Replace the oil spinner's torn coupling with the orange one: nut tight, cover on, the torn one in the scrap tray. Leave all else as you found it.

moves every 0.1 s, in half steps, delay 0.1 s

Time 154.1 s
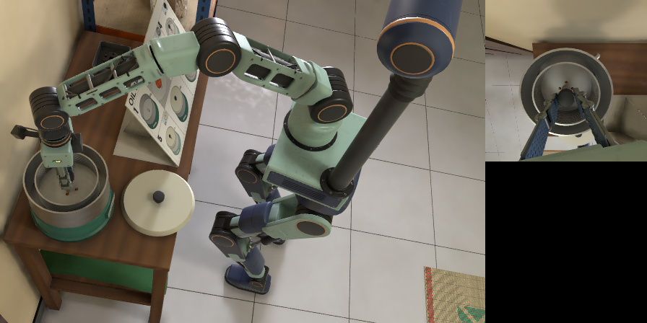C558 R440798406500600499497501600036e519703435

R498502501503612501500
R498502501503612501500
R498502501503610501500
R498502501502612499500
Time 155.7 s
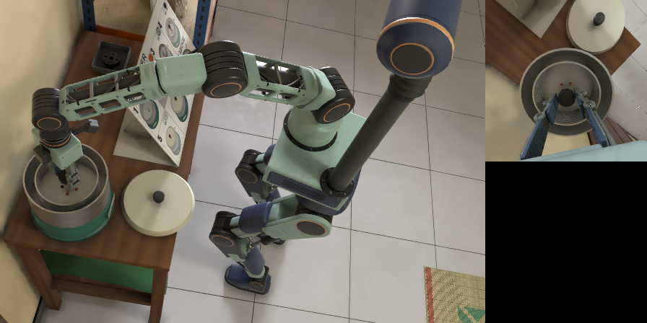C558 R440798406500600500573500432044e523703421

R501500497
hold
R500500500500476500500
R500500500500444500500
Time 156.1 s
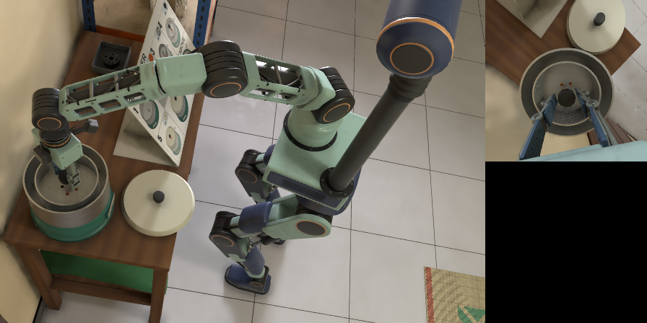C558 R440798406500600500575500434047e523703421

R500500500499416498500
R500500500499398498500
R500500500500390500500
R500500500500388500500
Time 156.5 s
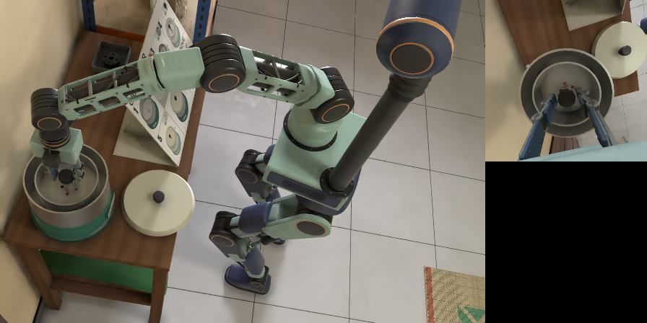C558 R440799406500600500600500495047e522703425

R500500500500386500500
R500500500499388498500
R500498500499388498500
R500500500500388500500
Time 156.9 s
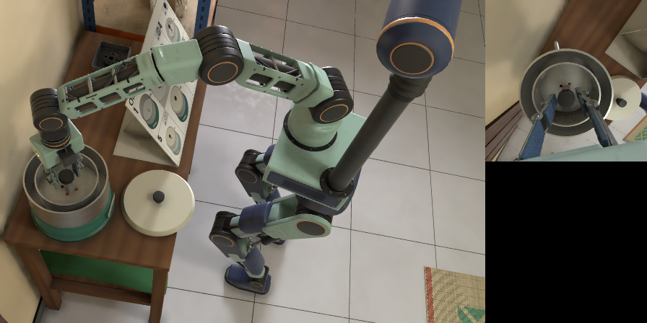C558 R440798406500600500569500572047e520703430

R500500500500388500500
R500500500499388498500
R500502500499388498500
R500502500499388498500
